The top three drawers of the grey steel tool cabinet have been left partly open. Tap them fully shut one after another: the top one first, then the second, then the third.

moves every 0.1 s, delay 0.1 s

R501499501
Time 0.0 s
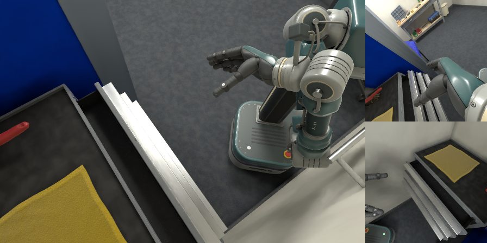C566 R518617332411544486499527596096t515488623i521606624m504606625r487607622l472604602e589667301

R500503499502498500500t500506501i500494501m500494500r500494500l500496502e497508503
R499509497505495500500t500511501i500489501m500488500r500488500l500491504e489518509
R496516494510492500500t500511501i500488501m500488500r500488500e484530516
R494521491513489500500t500512500i500488500m500488500r500488500e483536522
R494524490515488500500t500512500i500489500m500488500r500488500l501494503e484539527
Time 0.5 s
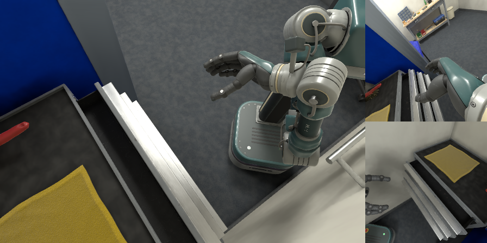C566 R516622330413546484491517598080t515499624i521593626m504594625r488594622l472596606e585673304

R494525490515487499500t500512500i500489500m500488500r500488500l501490503e484537529
R494525489515487499500t500512500i500489500m500488500r500488500l500485502e483535531
R493525489515487499500t500511500i500489500m500488500r500488500l500486501e482533533
R494525489515487500500t500510500i500488500m500488500r500488500l500488500e487530534
R494525489515487500500t500509500i500487500m500488500r500488500l500488500e496526532
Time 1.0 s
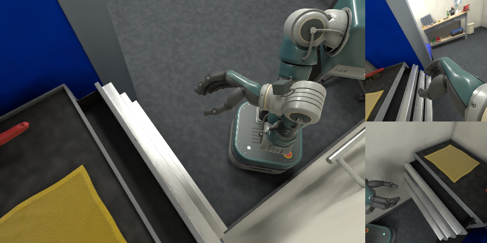C566 R513634323417552478470492595043t515517624i521575626m504575625r488575622l472579609e577691319

R494524489514487500500t500509500i500487500m500488500r500488500l500488500e502523530
R493524489514487499500t500510500i500493500m500489500r500489500l500488500e503520529
R493524490515487499500t500511500i500493500m500494500r500494500l500495500e502519529
R493525490515487500500t500503499i500496499m500498499r500497500l500496500e501518530
R494524489515487500500t501514495i500489497m500495498l500498500e500516529
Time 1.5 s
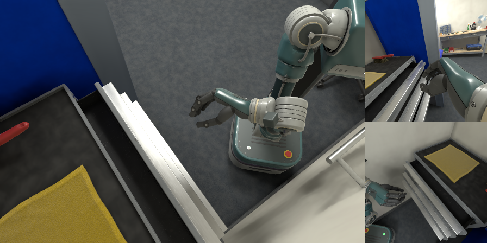C566 R509647317423559474449469580013t515532625i521560626m504560626r488560622l472563609e577703334

R494524489515487500500t500503500i500499500m500499500
R493524489514487500500t501510498i500495499m500498500
R493525489514487500500t502517493i499492496m500496498e491511531
R493524489515488499500t500498501i500502500m500500501e480508533
R493524489515487499500t499492503i500505502m500502501e472506535
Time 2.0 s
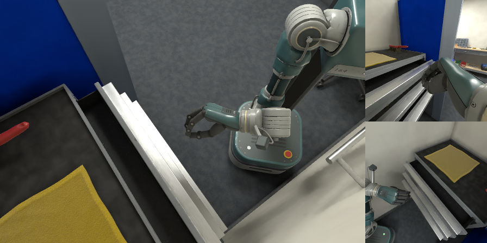C566 R505660311429566474434451557000t516544621i521553624m504555624r488559622l472561609e576710349

R493523490514488499500e470503535
R494522490513488500500e475502530
R495518492511490500500e485500522
R497514493509492500500e492500515
R499508496506495500500
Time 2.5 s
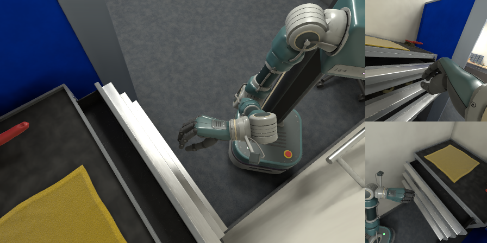C566 R501671306435572477425442531008t515535624i521558626m504558625r488559622l472561609e564712365

hold
hold
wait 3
R501498501
R502498501
hold
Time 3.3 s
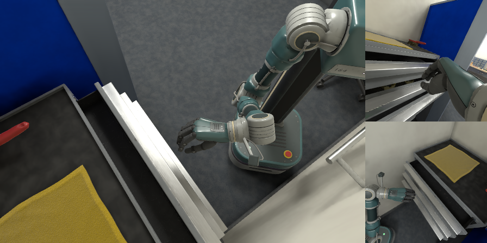C566 R501673305436573478424441526008t515535624i521558626m504558625r488559622l472561609e563712367

hold
R499499500t500501500i500498500m500499500r500499500l500499500
R490501494t500505500i500494500m500495500r500494500l500495500
R481503487i500493500l500495500
R476503483t500505500i500494499m500495500r500494500l500494500
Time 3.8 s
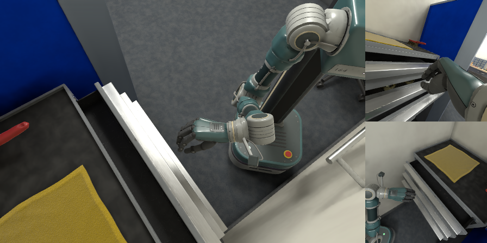C566 R500672304436573477424441526005t515536624i521556626m504557625r487558622l472560609e563711366

R476502483t500503500i500497499m500498500r500496500l500496500
R479500486t501509497i500494498m500497499
R482500488t503521491i499488495m500494497
R482500487499499500500t504525489i499488495m500493497
R479500485t503516494i499493497m500497499
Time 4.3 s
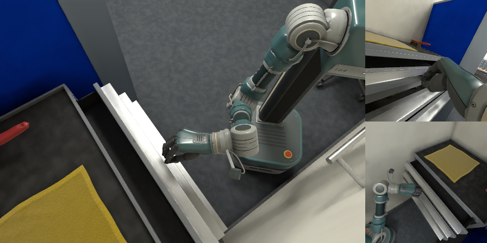C566 R488674297436573478424441526000t514542624i521549625m504551624r487551622l472553609e557708361

R479500484t502505498i499498499m500501500
R479499484t501500500i499500500
R480499486t501501499m501501500
R480499487i501500500
R483499489
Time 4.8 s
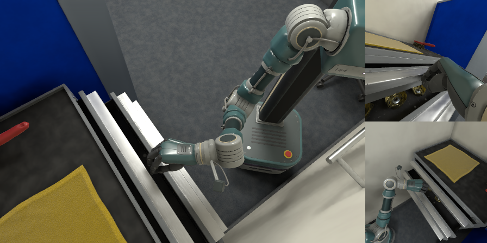C566 R478674289436573477423441526000t513541624i521549625m504551624r487551622l472553609e552705355

R487500490
R493499494
hold
hold
hold
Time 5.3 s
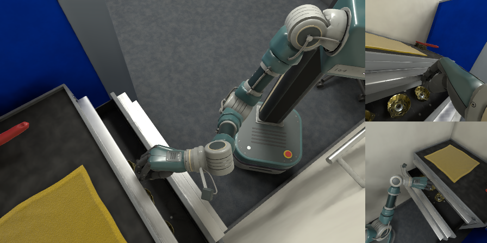C566 R472674285436573477423441526000t513541624i522549625m505551625r487551622l472553609e549702352

R512499508500500500500
R525499517500500499500
R538499527
R545499531501500499500
R548502533501500499500
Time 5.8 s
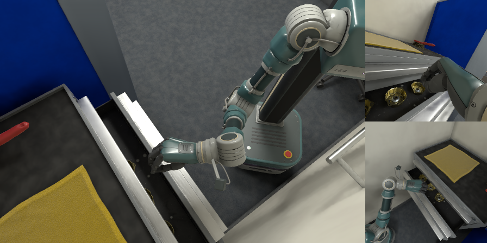C566 R482674292437574477423442526000t514541623i522551625m504552625r487551622l472553609e553706356

R547507533501500498500
R540521529e525513535
R531536522501501498500i499498499e519510543
R517547512t501503499e513506541
R504546504
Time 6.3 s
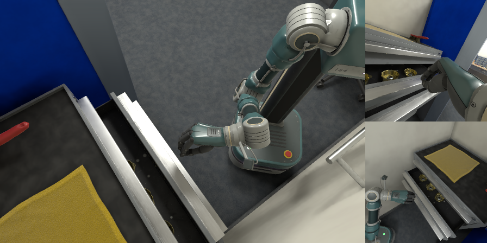C566 R501684305439576478421444525000t514541623i522550625m504552625r487551622l472553609e565713372

R491536494500500499500
R483522489
R480509486
R481503486
R480499485
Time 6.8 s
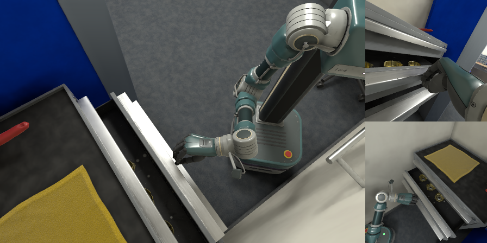C566 R495697301439577478421444525000t513540623i521548624m504552625r487551622l472553609e566713378

R477500483
R476500483
R477499483
R477498484
R477499484i501501500
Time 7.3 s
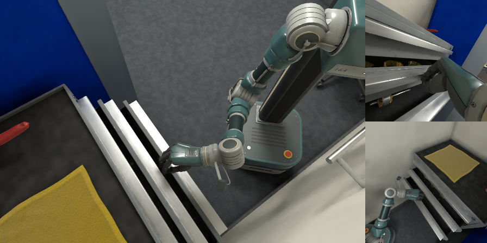C566 R484697293440577478421445525000t513540623i521548624m504552625r487551622l472553609e560711370

R478499484t502503499i501501501
R479499484
R481498486t501503499
R485498489t501503499
R491498494i500501500
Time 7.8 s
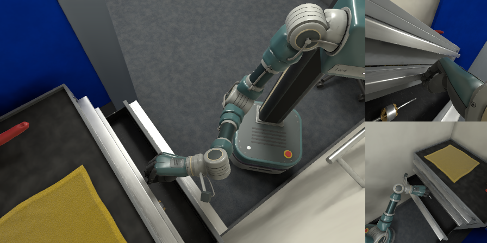C566 R473698286440577478420445525000t513541623i522550625m504552625r487551622l472553609e554707362

hold
hold
hold
R513499508
R525499517501500499500
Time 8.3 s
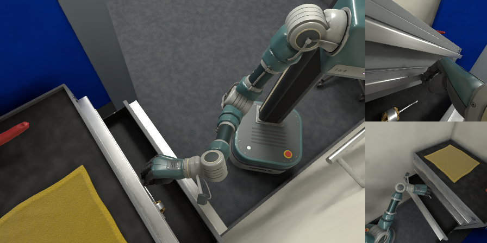C566 R472697285440577478421445525000t513541623i522550625m504552625r487551622l472553609e552706360

R538499526
R544498531501500498500
R548500534i499498499e524511532
R548501534t501503499e524509533
R547507533501501499500t501503500e517505538
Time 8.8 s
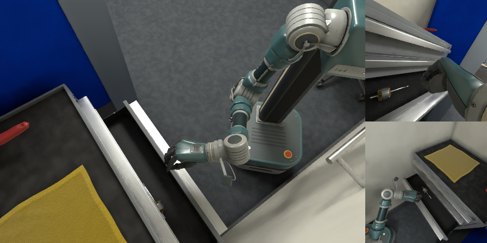C566 R492697299441578479419446524000t513541623i522550625m504552625r487551622l472553609e562712372

R544516530501500498500e512501541
R533531524501500498500e512499539
R520544515t502503499e509498533
R505547504e502497520
R494541496e497498507
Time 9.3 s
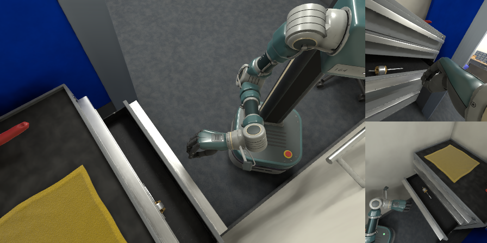C566 R508711310443580479418448524000t513542624i521551625m504552625r487551622l472553609e570713391

R486527490e494499495
R483513488e491500488
R480503486e488499484
R479500485e487499483
R477499483e486498481
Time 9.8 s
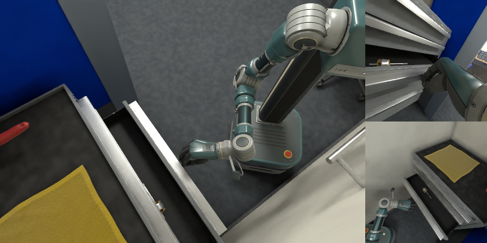C566 R500721305443580480418448524000t513541624i521548624m504552625r487551622l472553609e567712390

R476499483e485498481
R477499484500500500500i501500500e485497481
R477499484t501503499
R478499484
R478498484i500501500
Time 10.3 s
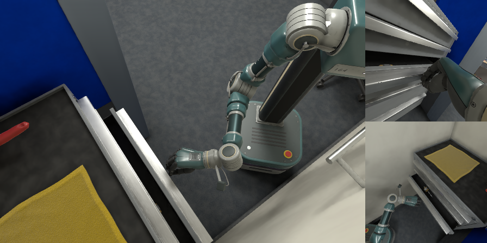C566 R488721296444580480418448524000t513541624i522549624m504552625r487551622l472553609e560711381

R478498484
R477498484
R478499484i500501501
R479499485
R482498487
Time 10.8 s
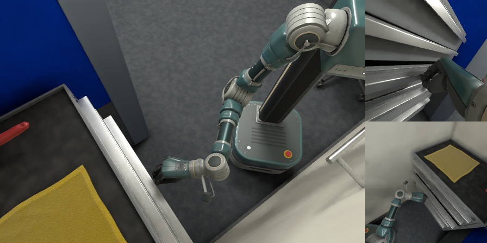C566 R477721288444580480418448523000t513541623i521549625m504552625r487551622l472553609e554709371

R485498490
R492499495
R498499499
hold
R501499501
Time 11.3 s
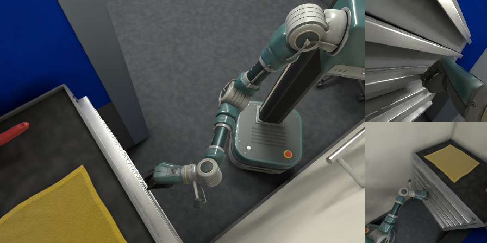C566 R472721285444580480418448523000t513541623i522550625m504552625r487551622l472553609e550707366

hold
hold
Ri500499499
Rt502503499
R506499504i500498499
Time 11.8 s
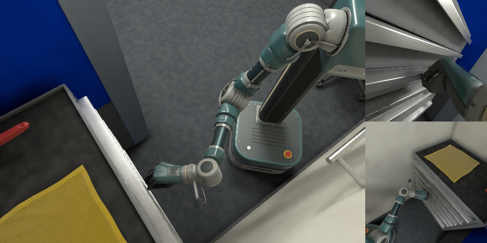C566 R472721285444580480418448523000t513541623i522550625m504552625r487551622l472553609e550707366

R516499511t502503500
R526498518t501498501i500503501m499504501r500504501l499504501
R533496523t500479504i502521504m499517503r499522503l497518503
R535492524t501458502i502541503m499536503r499543501l498538499
R536487524t501455499i500540500m500538500r500544498l501535496e513505525
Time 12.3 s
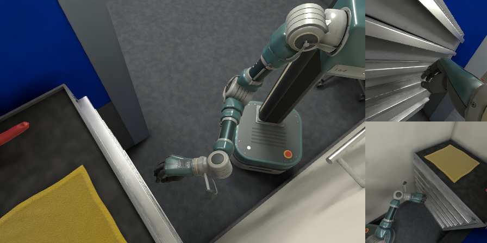C566 R482720292444580479418448523017t514531626i523563628m504562627r487564625l470565612e555709373

R533480523t501470497i497526497l502523494
R531476521i497513497m501517497l503509496
R526476517l501507497
R521479514l501507497
R513485509l500507497
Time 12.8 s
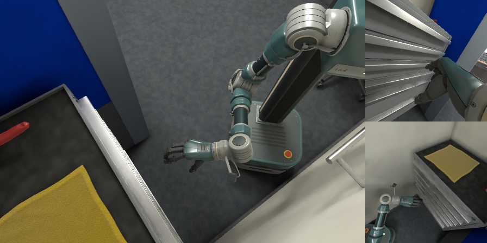C566 R497710302443580479418448524091t515493624i521598627m504600625r487601622l473594607e561711384

R507493505i500503499l499506497
hold
hold
hold
hold
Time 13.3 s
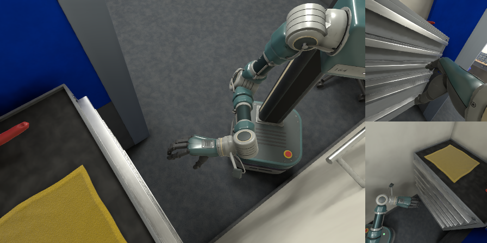C566 R500707304443580480418448524092t515492624i521598627m504601625r487601622l472599605e563712385

hold
hold
hold
hold
hold
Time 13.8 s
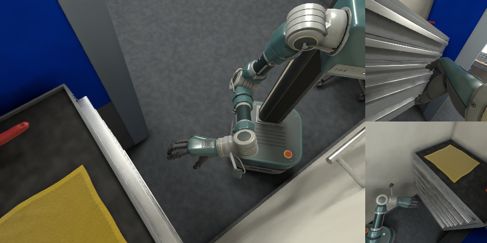C566 R500707304443580480418448524092t515492624i521598627m504601625r487601622l472599605e563712385

hold
hold
hold
hold
hold
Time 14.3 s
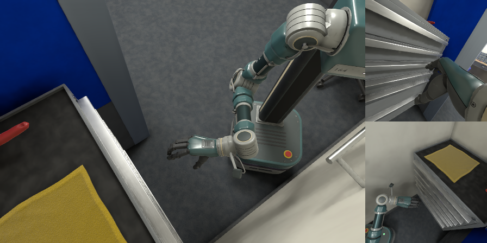C566 R500707304443580480418448524092t515492624i521598627m504601625r487601622l472599605e563712385

hold
hold
hold
hold
hold
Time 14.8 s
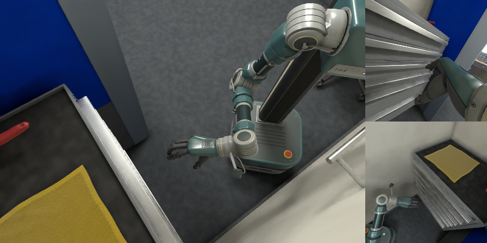C566 R500707304443580480418448524092t515492624i521598627m504601625r487601622l472599605e563712385

done
